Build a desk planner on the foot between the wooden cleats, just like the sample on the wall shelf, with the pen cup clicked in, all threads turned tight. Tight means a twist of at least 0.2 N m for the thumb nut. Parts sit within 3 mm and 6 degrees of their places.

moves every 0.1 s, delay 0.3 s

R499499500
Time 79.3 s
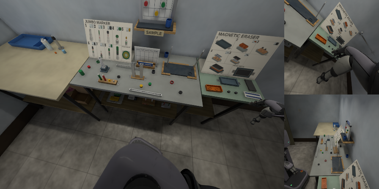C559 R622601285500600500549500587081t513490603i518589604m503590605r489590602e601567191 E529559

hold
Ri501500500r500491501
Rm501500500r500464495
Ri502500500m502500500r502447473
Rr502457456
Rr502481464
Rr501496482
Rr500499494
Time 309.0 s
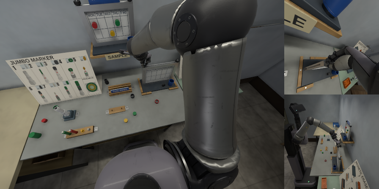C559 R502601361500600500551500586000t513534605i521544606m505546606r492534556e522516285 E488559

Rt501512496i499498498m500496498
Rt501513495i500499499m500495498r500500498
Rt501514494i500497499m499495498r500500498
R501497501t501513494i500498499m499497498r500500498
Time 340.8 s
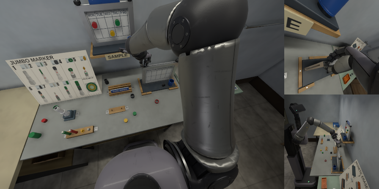C559 R502601361500600500556500583015t513527605i520554606m505555605r492534555e521517285 E488559

Rt500505500i500494500m500495500
Rt500505500i500494500m500495500
Ri499497500
R500499500500503500500t501509497i498495498m500497498r500500499
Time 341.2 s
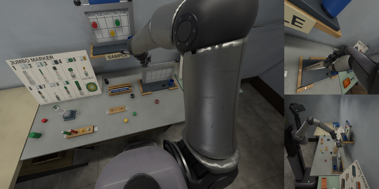C559 R502601361500600500552500586003t513532605i520546606m505548606r492534555e522516285 E488559

R500500500500516500500t502520490i497491495m499492494r500500498
R500500500500532500500t503525486i497488494m499489493
R500499501500545500500t503526485i497490494m499490494r500500498e475520512
R501499502500548500500t504525485r500500498
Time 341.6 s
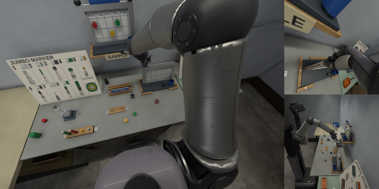C559 R502601361500600500553500585000t513535605i519541605m505544605r492534555e521517285 E488559

R502499502500536500500t504525486i497494497m499493496r500500498
Rr500500498
Ri497492496r500500498
Ri498491495r500500498
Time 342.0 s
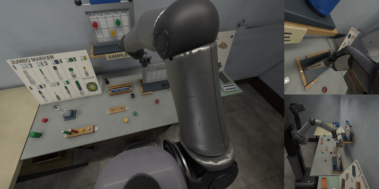C559 R502601361499600500586501552000t513538603i519536602m506539602r492534552e513523290 E488559

Ri498491495r500500498
Rr500501498
R503497501t504519490i498495498m500495498r500501498
R503495501t503515493i499497499m500497499
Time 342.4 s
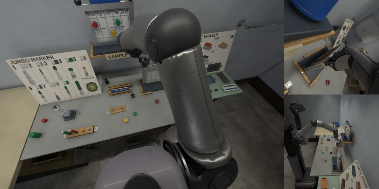C559 R502601361499600500591501542000t512539603i519536603m505539602r492534550e512524290 E488559

R504491501t502512495i499498499m500499500r500501499
R503488501t502511496i499498499
R503486501t501509497i499499500m500500501r500501499
R503487501t501508497m500501501
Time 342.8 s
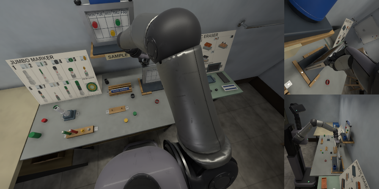C559 R502601361500600500591501542000t513538603i520537604m505539602r492535548e512524290 E488559

R501492500t501504499i499499500m500501501r500501500
Rt501505498r500500501
Rm500500501
Rt501504499
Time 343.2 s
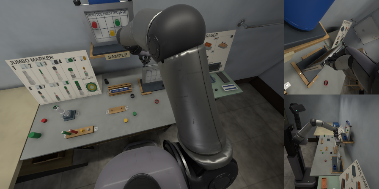C559 R502597361500600500591500542000t512539603i520539605m505540603r492536547e513523289 E488559

R500499499
Rt501501500i500501500m500502501r500499501
Rt500499500r500499502
Ri501502501m500502502r500499504
hold
Rt499499499i502503501m499503501
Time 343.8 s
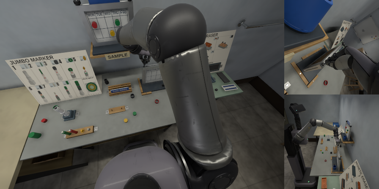C559 R502596361500600500591500542000t512539604i520539605m505540604r492535548e513523288 E488559

Rt499491500i502509502m500510502r500499502
Rt499480501i503519502m500518502r500499503
Rt499475501i501523501m499520502r500499503
Ri500518500m500516500
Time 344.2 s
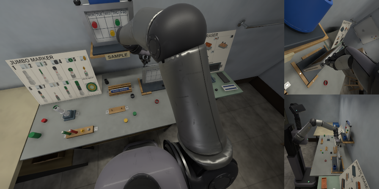C559 R502596361500600500591500542000t512539603i521541605m504541604r492535552e513523288 E488559

Rt500490500i499510499r500500501
Rt501497500i499504499
Ri499501499m501501500
Ri499500499
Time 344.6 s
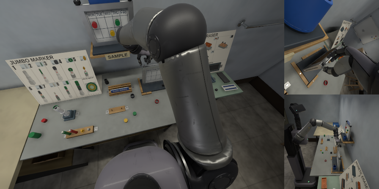C559 R502596361500600500591500542036t511515604i522563607m504563606r492534555e513523288 E488559

hold
Rt501501500i499500499m501499499
Ri499500500
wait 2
R500500499
R500501499
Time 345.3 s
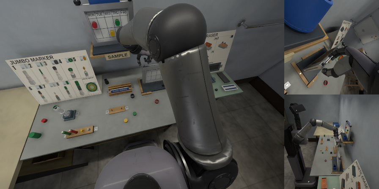C559 R502596361500600500591500542038t513514604i520565605m506564605r492534555e513523288 E488559

R500503499
R499505499
R499508499
R499510499
R500509499
R500507499
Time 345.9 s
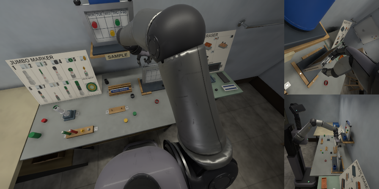C559 R502598361500600500591500542038t513514604i520565605m506564605r492534555e512523289 E488559

R500504499
hold
hold
hold
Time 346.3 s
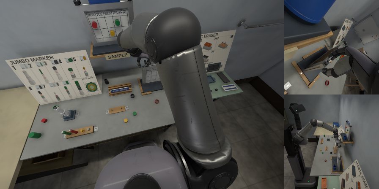C559 R503601361500600500591500542038t513514604i520565605m506564605r492534555e512524289 E488559

Rt500504500i500496500m500496500
Ri500495500
Rt500504500i500495500m500495500
Rt500504500i500495500m500495500
Ri500495500m500496500
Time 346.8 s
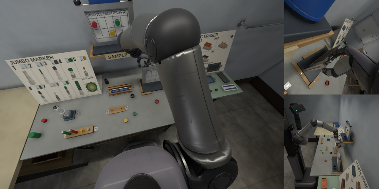C559 R503601361500600500591500542033t513516604i520562605m506562605r492534555e512524290 E488559

Rt500504500i500495500m500495500
Rt500504500i500494500m500495500
Rt500504500i500494500m500495500
Rt500504500i500494500m500495500
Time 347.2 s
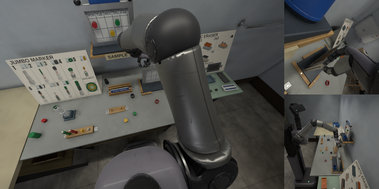C559 R503601361500600500591500542023t513520604i520556605m506556605r492534555e512524290 E488559

Rt500504500i500494500m500495500
Rt500504500i500494500m500495500
Rt500504500i500494500m500495500
Rt499504500i500495499m500495500
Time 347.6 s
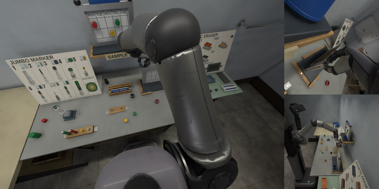C559 R503601361500600500591500542012t513525604i520549606m506550605r492534555e512524290 E488559

Rt499504500i500496499m500495500
Rt500504500
Rt500505500m500499500
Rt500505500
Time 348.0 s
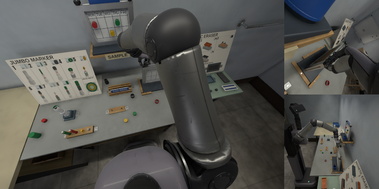C559 R503601361500600500591500542003t513529604i520543606m506545605r492534555e512524290 E488559

Rt500502500i499499500m499499500
Rt501506498i498496499m499496498
Rt501512495i498493497m499493496r500500498
Rt502514494i498492496m499493496
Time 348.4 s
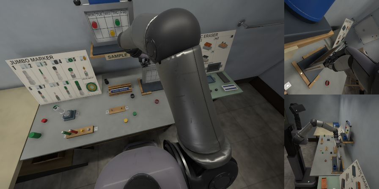C559 R503601361500600500591500542000t513533605i521543606m506543606r492534555e512524290 E488559

Rt501510495i498495497m500496498r500500497
Rt502511495i499498499m500497499
R502499500500496500500t501508497i499500500m501500500
R502499500500488500500t501498500i501508502m501509502r500500501e508492497
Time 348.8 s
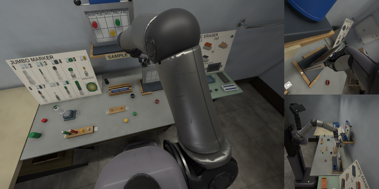C559 R502601361500600500591500542000t512536603i519538603m504538603r492534553e512524290 E488559

R502498500500480500500t499486501i502518502m501516502r500500503
R502498500501476500500t499482501i502518501m501518502r500500503
R502499500501474500500t499484501i501515500m500518501
R500499499500474500500i500509500m499512501r500500501
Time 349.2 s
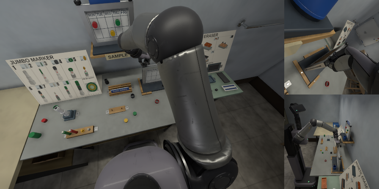C559 R502601361500600500586501551000t514533603i519545605m505543603r492534553e514522289 E488559

R498499499500474499500t500508500i499496500m499496500e517489494
R499499499500474500500t500509500i499496500m500496500
R499499499500479500500i500495500m500495500
R500499499500487500500t500505500i500495500m500495500
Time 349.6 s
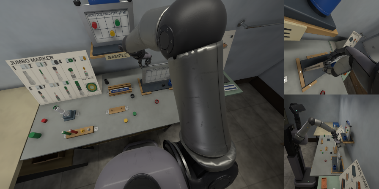C559 R503601361500600500567500574027t513519605i520559605m505560605r492534555e518518286 E488559

Rt500504500
Rt500504500i500495500m500495500
Rt500504500i500495500m500495500
Rt500504500i500495500m500495500
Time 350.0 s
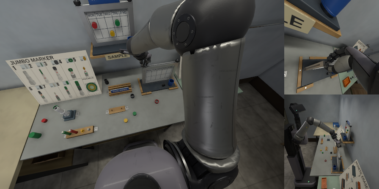C559 R502601361500600500552500585012t513528605i520553605m505553605r492534555e521517285 E488559

Rt500504500i500494500m500495500
Rt500505500i500494500m500495500
Rt500503499i500498499m500499499
R500499499500502500500t501513495i498495497m500495497r500500499
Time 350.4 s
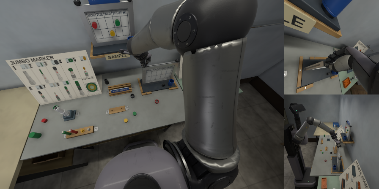C559 R502601361500600500552500586002t513532605i520547606m505547605r492534555e522516285 E488559

R500500500500516500500t503523488i497490494m499490494r500500497
R500499500500532500500t503525486i497490493m499490493
R501499501501545500500t503525486i498491495m499492495
R501499502501548500500t504524486r500500498e476524515
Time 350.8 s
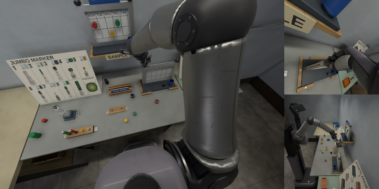C559 R502601361500600499553500585000t513535604i519542605m505543604r492534555e522516285 E488559

R502499501500536500500t504524486r500500498
R502499502500520500500t503525486m498493496r500500498
Rr500500498
Rr500500498
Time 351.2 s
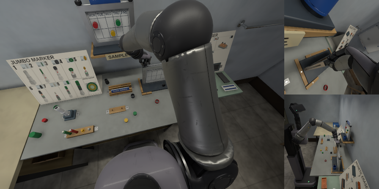C559 R502601361500600500586500552000t513538603i521538602m506539602r492534552e515521288 E488559

Rr500501498
Rt503525486
R503497502t502520490i496496498m499495498r500501499
R503495502t502516493i497497499m499497499r500501499
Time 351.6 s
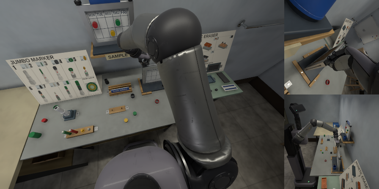C559 R502601361500600500591500542000t513538603i521538603m506539602r492534549e513524290 E488559

R503492502t501513495i498498500m499499500
R503488501t501511496r500501499
R503486501t501510496m499500500
R503487500t501509497i499497499m500501501
R501492500t501505498i499498499m500501501
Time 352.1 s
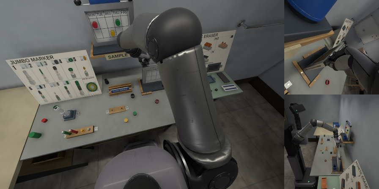C559 R502600361500600500591500542000t513537604i520541605m505538602r492535547e513524290 E488559

R499495499t501506498
hold
Rt501505498
hold
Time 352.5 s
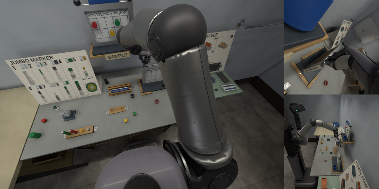C559 R502597361500600500591500542000t513539603i520542605m505540603r492536547e513523289 E488559

hold
Rt500502499i499499500m500503501r500500501
Rt500491501i501508501m501512502r500499504
Rt500479501i501516501m500520503r500498506
Rt499475501i501520501m500523503r500499505
Ri500516500r500499505
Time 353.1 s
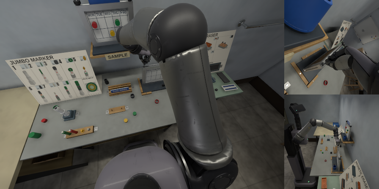C559 R502596361500600500591500542000t513539603i520543605m505541603r492536547e513522289 E488559

Rt500491500i499509499
Ri499503499m500502499
hold
hold
